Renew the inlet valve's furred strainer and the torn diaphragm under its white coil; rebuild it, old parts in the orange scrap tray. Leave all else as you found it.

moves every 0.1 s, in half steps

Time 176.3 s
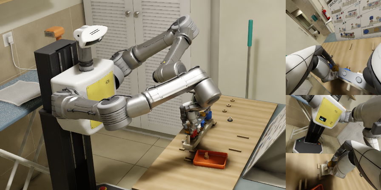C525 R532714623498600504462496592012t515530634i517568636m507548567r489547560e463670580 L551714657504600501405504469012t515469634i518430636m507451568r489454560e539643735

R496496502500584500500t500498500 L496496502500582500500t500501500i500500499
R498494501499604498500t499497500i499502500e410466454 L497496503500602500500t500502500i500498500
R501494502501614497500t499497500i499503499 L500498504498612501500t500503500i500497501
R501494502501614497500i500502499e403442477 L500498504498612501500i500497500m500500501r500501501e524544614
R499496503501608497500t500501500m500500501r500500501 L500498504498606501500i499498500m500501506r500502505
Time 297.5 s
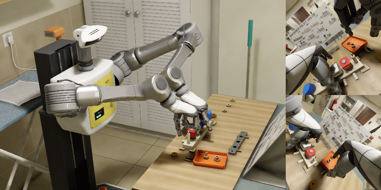C525 R531708608504600500600496496039t512514637i516591638m507547580r489544571e422648571 L543721640504600499412504547072t509510633i516391635m507452580r489456572e545652737

Rt496470497i501527497
Ri501515497
hold
hold
hold
R511502504t501505501i500497501 L499486503t501494501i500502500
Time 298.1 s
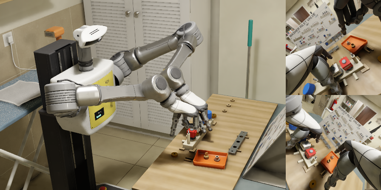C525 R531708608504600500600496496073t509490633i517612634m507547580r489544571e422648571 L543721640504600499412504547072t509510633i516391635m507452580r489456572e545652737

R522506506500502500500t501508501i499493501 L501470502t501490501i500505500e493484503
R537512506501508502500t502510500i500491501 L508456503t502489501i500507500e489476509
R550516504503514501500t502510500i500490500 L518452505t502489500i500505499
R561518506503518501500t501509499i500491500 L545454509498500501500t502490497
R569516507504520498500t502509496i500490497 L575460511496500502500t502490495i500505499
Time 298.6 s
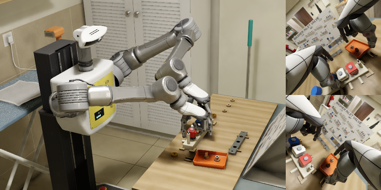C525 R541712608503600501599497488052t511505634i516598636m507547580r489544571e434650573 L547711640504600499412504547050t511493634i516402636m507452580r489456572e543648741

R571516508504522498500t502510492i500490493e575506526 L598476514495500504500t502491492i500507496
R569518509504524498500t503510490i500490490 L605492515495500504500t503491491i500510493
R569520507502524499500t502510492i500491491 L605510515495500502500t502490493i500509490
R568526505504524498500t501503496i500496495 L603526516495500502500t501498497i500509492e520540520
R565530504503524497500t500501498i500496498 L600544513495500502500t500500499i500504495e519544514
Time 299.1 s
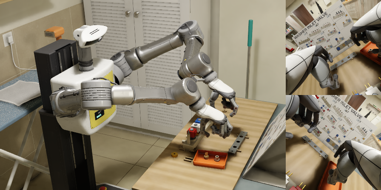C525 R559717610503600505595498468029t515520623i516582624m507547580r489544571e452652580 L573711643500600495412502547029t515479623i516417625m507452580r489456572e548654748

R561534506503524497500t500499500i501496500 L591556513i500504498
R553536505501520497500t500501500 L572564510496500500500i500503500
R545534504501516497500t500502500i500498500 L556562508496500500500t500498500i500503500
R534530503501510497500t501504500 L538552507t500496500
R521522504t500501500i500497499 L521536504t500499500i500502499
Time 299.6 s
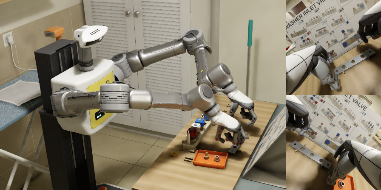C525 R572726611505600506589499454027t515520622i517578624m507547580r489544571e465659587 L590725645498600493412502547027t515480622i517421624m507452580r489456572e552666750

R510510502t500504499i501494498m500500498r500500498 L507516501t500497500i501505499m500501498r500500498
R500502500t500502500i500501500m499500500r500499500e510502507 Lt500500499i500499500m500501500r500500499
Rm500500501 Lt501498500i500498501r500500501
Rr500500501 L498498501t500499500r500500501
hold
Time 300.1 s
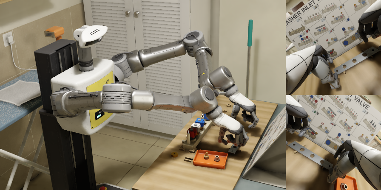C525 R574728611506600506588498453023t515524622i517578623m507547580r489543571e466660588 L593728646499600492412502547023t515477622i517422624m507454580r489456572e552667750

hold
R497498499 L497498499
R497498497 L497498497
hold
hold
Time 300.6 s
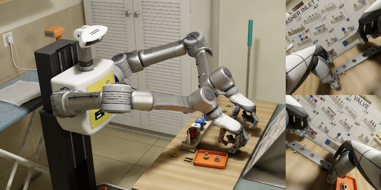C525 R574728611506600506588498453023t515524622i517579623m507547580r489543571e466660587 L593728645498600492412502547023t515477622i517422624m507453580r489456571e552667750

hold
R499508503 L499508503
R499520503500502500500 L499520503499502503500
R499530503 L501532502
R499534503500502500500 L500534500e505520491
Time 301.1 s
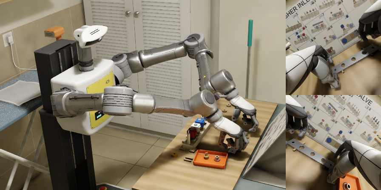C525 R575732611505600506588498452023t515524622i517579623m507547580r489543571e467662587 L593732645497600492412501548023t515477622i517422624m507453580r489456571e553670750

R498528501 L498528501e503514492
R496520502 L496518502
R496508502 L496510502
hold
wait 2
Rt500503500i500497500 Lt500497500i500504500
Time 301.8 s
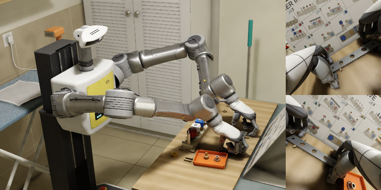C525 R575737611506600506588498452023t515524622i517579623m507547580r489543571e468665587 L593737645497600492412501548023t515477622i517422624m507453580r489456571e554672749

Rt501505500i501495500 Lt501495500i501506500
Rt501505500 Lt501495500
Rt501505500i501496500 Lt501495500i501506500
Rt501505500i500496500 Lt501495500i500506500
Rt501505500i500496500 Lt501495500i500506500
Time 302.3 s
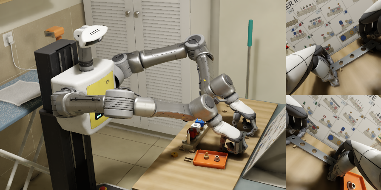C525 R575737611506600506588498452014t516530622i518572623m507547580r489543571e468665587 L593737645497600492412501548013t516471622i518429624m507453580r489456571e554672749

Rt500501500i499500500 Lt500498499i500503498
Rt500503499i500497499m500500498r500500499 Lt500495498i501505497m500500497r500500497
Rt500505498i501494498m500500496r500500497 Lt500495498i501506497
Rt500505498 Lt500494499i501506498m500500496r500500497
Rt500506498i501494498m500500497r500500497 Lt500494499m500500497r500500497
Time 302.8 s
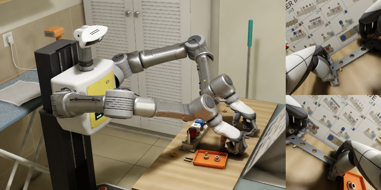C525 R575737611506600506588498452012t517531622i518571623m507547577r489543569e468665587 L593737645497600492412501548012t516470622i518430623m507453577r489456568e554672749

Rt500506499m500500497r500500497 Lt500494499m500500497r500500497
Rt500506499m500500497r500500497 Lt500494499m500500497r500500497
Rt500506499m500500497r500500497
Rt500506498m500500497r500501497 Lt500494499m500500497r500499497
R498496501 L498496501
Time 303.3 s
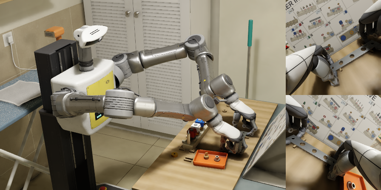C525 R575737611506600506588498452012t517531622i518571623m507547572r489544564e468665587 L593737645497600492412501548012t516470622i518430624m507453572r489456563e554672749

R498492501t500506498m500500497r500501497 L498492501t500494498m500500497r500499497
R498488501t500506499m500500497 L498488501
R497488499 L498486501t500494498m500499498r500499498
R498490501t500506499m500501498r500501499 L498490501
R498494501t500506498 L498494501
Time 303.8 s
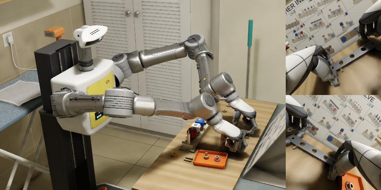C525 R575735611506600506588498452012t517531622i518571623m507548568r489545561e467664587 L593735645497600492412501548012t516470622i518430624m507452569r489454560e553671750

Rt500506498r500502499 Lt500494499m500499499r500499500
Rt500506498 Lt500494499
Rt500505499 Lt500494499
Rt500505499 Lt500494499
Rt500505499 Lt500494498
Rt500506498 L496496502t500494498
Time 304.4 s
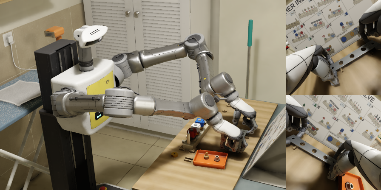C525 R575735611506600506588498452012t517531622i518571623m507548568r489547560e467664587 L593735645497600492412501548013t516470622i518430624m507452568r489453560e553671750

Rt500506498 Lt500494498
Rt500506499 Lt499494499
Rt499505499 Lt499495499
Rt499505499 Lt499494499
R496496502t499506498 L498496501t499494498
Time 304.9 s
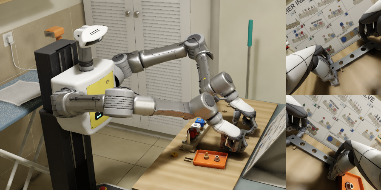C525 R575735611506600506588498452012t516531622i518571623m507548568r489547560e467664587 L593735645497600492412501548013t516470622i518430624m507452568r489453560e553671750

R496484502t499506498 L498486501t499494498
R496470502t499506498 L496470502t499494498
R488448503t499506499 L489448505t499494499
R476432506t499505499e482460504 L477430508t499494499
R455420513t499506499e467448499 L455420513t499494499
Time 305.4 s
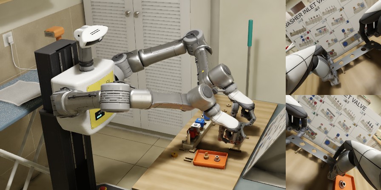C525 R572724612506600506588498452012t516531622i518571623m507548568r489547560e465658587 L590724646497600491412502547013t516470622i518430624m507452568r489453560e552666751

R436422517t499506498e455448491 L436420517t499494498e482448519
R420434522t499506498 L418432523502500499500t499494498e482452523
R410446524t499506498 L408446525t499494498e483458525
R405462526501498502500t499506499 L403462527t499494499e484466524
R401472528t499505499 L401474528t499494499e485470522
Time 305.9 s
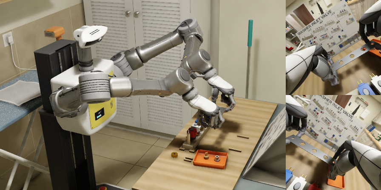C525 R550710618507600506588497453012t517531622i518571623m507548568r489547560e449646582 L568710652499600491412503547013t516470622i518430624m507452568r489453560e547654759

R403486527t499506499 L403488527t499494499e489476516
R410500524t499506498 L411498526t499494498e491484510
R432514519t499506498 L432514519501500502500t499494498e497496503
R455526513t499506498 L455526513t499494498
R480530504t499506498 L479530507t499494498
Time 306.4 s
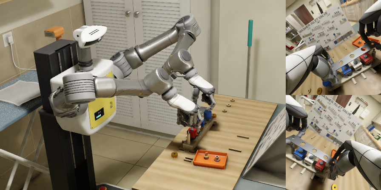C525 R533711623507600506588497453012t517531622i518571623m507548568r489547560e437644578 L552711657499600491412503547013t516470622i518430624m507452568r489453560e546650762

R494530501t499505499 L491528504t499494498
R496518502t499505499 L496518502t499494499
Rt499505499 Lt499495499
Rt499506498 Lt499494499
Rt499506498 Lt499494498
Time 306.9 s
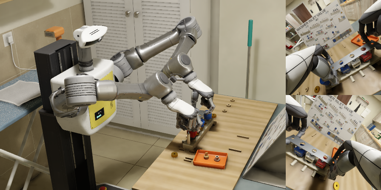C525 R533715623506600506588498453012t517531622i518571623m507548568r489547560e438646577 L551715657498600492412502547013t516470622i518430624m507452568r489453560e547652762

Rt499506498 Lt499494498
R500500500t499505499 Lt499494498
R498500501t499505499i501494498 L499502503t499494499
R497502503t499505499 Lt499494499
Rt499506498 L499502503t498494499
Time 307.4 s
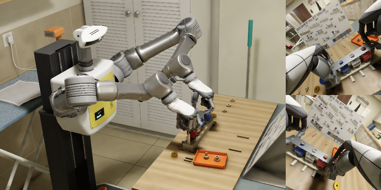C525 R533716623506600506588498453012t516531622i518571623m507548568r489547560e438646577 L551716657498600492412502547013t516470622i518430624m507452568r489453560e547653762

Rt499506498 L498500501t499494498
Rt499506498 Lt498494498
Rt499505499 Lt498494498
Rt499505499 Lt498494498
Rt498505499 Lt498494499
Rt499506498 Lt498494499
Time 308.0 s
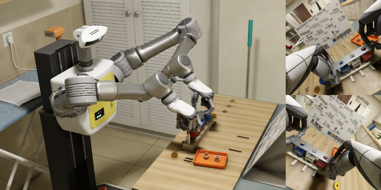C525 R533716623506600506588498453012t516531622i518571623m507548568r489547560e438646577 L551716657498600492412502547013t516470622i518430624m507452568r489453560e547653761

Rt499506498 Lt498494499
Rt498506498 Lt498494498
Rt498506499 Lt498494498
Rt498505499 Lt498494498
Rt498506498 Lt498494498
Rt498506498 Lt498494498
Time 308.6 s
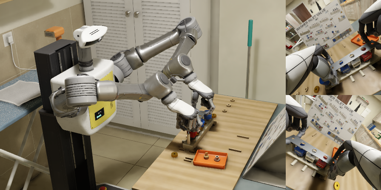C525 R533716623506600506588498453012t516531622i518571623m507548568r489547560e438646577 L551716657498600492412502547013t516470622i518430624m507452568r489453560e547653761

R496498502t498506498 Lt498494498
R496500502t498506498 L498500501t498494499
Rt498506498 L498502501t498494499
R498502501t498505499 Lt498494499
R499502503t498505499 L499502503t498494498
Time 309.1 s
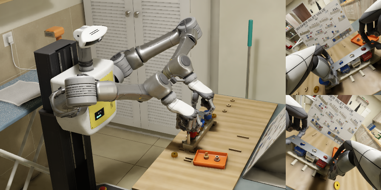C525 R532717623506600506588498453012t517531622i518571623m507548568r489547560e438647577 L551717657498600492412502547013t516470622i518430624m507452568r489453560e547653761

R499502503t498506499 L497502503t498494498
R498502501t498506498 L496502502t498494498
Rt498506498 L498500501t498494498
Rt498506498 Lt498494498
Rt498506498 Lt498494499
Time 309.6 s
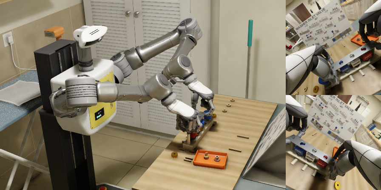C525 R532717623506600506588498453012t517531622i518571623m507548568r489547560e438647577 L551717657498600492412502547013t516470622i518430624m507452568r489453560e547654761

Rt498506499 Lt498494499
R497500503t498506499 L498502501t498494499
R499506503t498506499 L498508501t498494498
R498512501t498506498 L498514501t498494498
R498516501t498506498 L498514501t498494498
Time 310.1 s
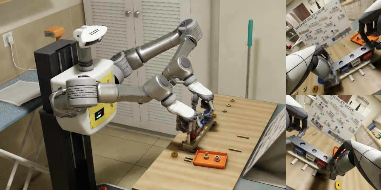C525 R532719623506600506588498453012t516531623i518571623m507548568r489547560e439648576 L551719657498600492412502547013t516470622i518430624m507452568r489453560e548655761

R498512501t498506498 L498510501t498494498
Rt498506498 Lt498494498
Rt498506498 Lt497494499
Rt498506498 Lt497494499
Rt498505499 Lt497494499
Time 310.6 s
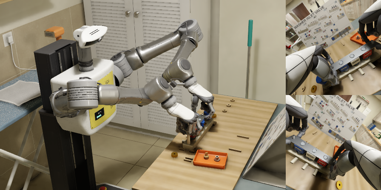C525 R532721623506600506588498453012t517531622i518571623m507548568r489547560e439649576 L551721657498600492412502547013t516470622i518430624m507452568r489453560e548656761

Rt498505499 L499498503t498495499i501504500
Rt498506499 Lt496502505i499494507m500500502
Rt498506498 Lt494518512i498477512m500501506r500501503
Rt498506498 Lt493532511i497463509m500502508r500501506
Rt498506498 Lt494534504i500467502m500501509r500500507
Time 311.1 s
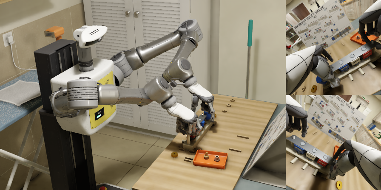C525 R532721623506600506588498453012t517531622i518571623m507548568r489547560e439649576 L551721657498600492412502547052t511494635i515398636m507453575r489455565e548656761

Rt498506498 Lm500500507r500501506
Rt498506498 Lr500502505
Rt498506498
Rt497505499 Lt500502500
Rt498505500i501496500
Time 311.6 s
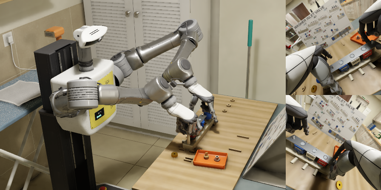C525 R532721623506600506588498453012t517531622i518571623m507548568r489547560e439649576 L551721657498600492412502547073t509509633i517388634m507453580r489456571e548656761

Rt496497506i499505508m500500502r500499501 Lt500501500
Rt494481512i498523513m500499506r500498503
Rt493465510i498536509m500498508r500499505
Rt494466504i500532502m500499509r500499506
Rm500500507r500499506
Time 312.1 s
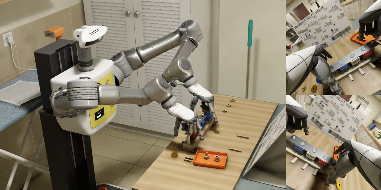C525 R532721623506600506588498453066t510496635i516610635m507547578r489545566e439649576 L551721657498600492412502547074t509510633i517388634m507453580r489456571e548656761

Rr500499505
Rt499496499r500499504
hold
R498492501t501504500i500497500 L498492501t501497501i500503501
R497482503t501508501i499493501 L498480501t501493501i500507501
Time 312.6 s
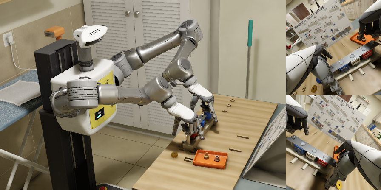C525 R532720623506600506588498453067t509494634i517606636m507547580r489544571e439649576 L551720657498600492412502547071t509508634i517390635m507453580r489456571e548656761

R497466503t502510500i500491500 L498462501t502491501i500510501
R498450501t502510500i500495499e490472511 L496446502t502490500i500510500e486468502
R497448497t502510500i500497498 L501444506t502491500i500509500
R490460493t502510500i500496499 L505450515t502491500i500509500
R483482486498496501500t502511500i500493500 L517466534502500499500t502491500i500510500
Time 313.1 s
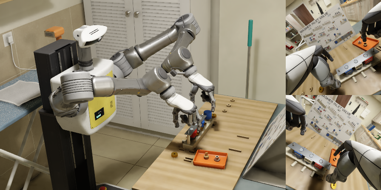C525 R531710622506600506588498453045t512510634i516596635m507547580r489544571e435643578 L551708659498600492412502547047t511493634i517406636m507453580r489456571e545649764

R474504474496494502500t502511500i500490500 L532484554503502497500t502490500i500511500
R464524463493492503500t502510500i500489500 L542502571505504496500t502491500i500511500
R457538456492490501500t501509500i500489500 L543518579505506496500t502491500i500511500
R457546456492488501500t501506500i500490500 L544532581505506496500t501492500i499505500e492526576
R461546460492488501500t499499500i500497500m500500499 L543544579505506496500t501493500i499505500e492530571
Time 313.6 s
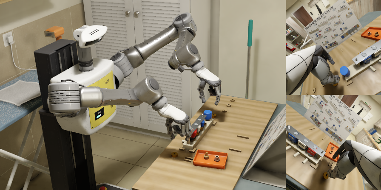C525 R522718612504600500592496461024t514523634i516579636m507547580r489544571e425649571 L563712678501600495414503551026t514479634i516421636m507453580r489456571e543653782

R469540470t500504499i501493499m500500497r500500497 L539548570505506496500t499500499i500505499m500500499e493532560
R478530479498496501500t500499500i500497500m499500500r500499500 L532552558503504497500t499502500i500502500m499500500
R486520489t500502500m500500501r500500501 L524546544503502497500t500499500
Rt500502500i500497500m500500501r500500501 L515534530t500498500i500501500
Rt500500501i499500500m500500501r500500501 L507520516t501493499i501507499m500500498r500500499
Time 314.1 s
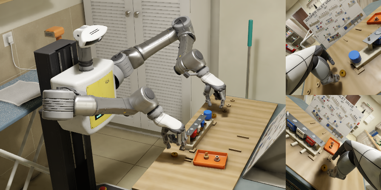C525 R518724608504600499593496464021t514524634i517576635m507547580r489543571e420653568 L570722689504600498416504554023t514478634i516423636m506453580r489456571e542660794

Rt500501500 Lt500498500i500500499m501500500r500500501
L498500501i500498500m500500501r500500501
Ri500501500
L498498501
R497504503 L495502498
R496512511 L489512494
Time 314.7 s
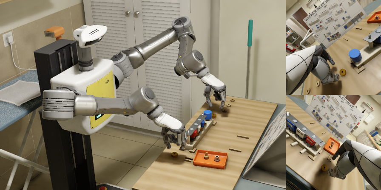C525 R518724608504600499593496464020t514525634i516577636m507547580r489543572e420654568 L570724690504600498416504553021t514476634i517424635m506453580r489456572e542661794

R493526514 L485526491
R495538513497498499500e521514497 L488538492
R498538510 L493538494
R498528505500500500500 L495530498
R496516502 L496516502
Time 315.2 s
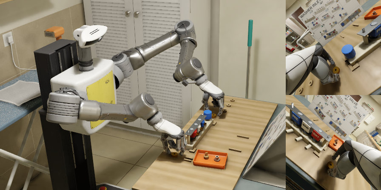C525 R518732610504600498593496464020t514525634i516577636m507547580r489543572e424657567 L568732688504600498416504553021t514476634i517424635m506453580r489456572e545665792

R496506502
L498500501
hold
hold
hold
Rt500501500i500498500 Lt500498500i499501500
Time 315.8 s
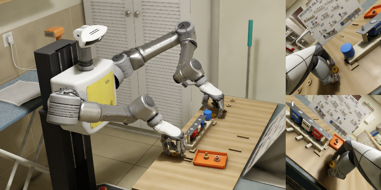C525 R517733610504600498593496464020t514525634i516577636m507547580r489543572e424657567 L568733688504600498416504553021t514476634i517424635m506453580r489456572e545666792

Rt501504500i500495500 Lt501495500i500504500
Ri500495500 Li500504500
Ri500494500 Lt501496500i500504500
Rt500503501i500494500 Lt501497500i500504500
Ri500494500 Lt501497500i500504500
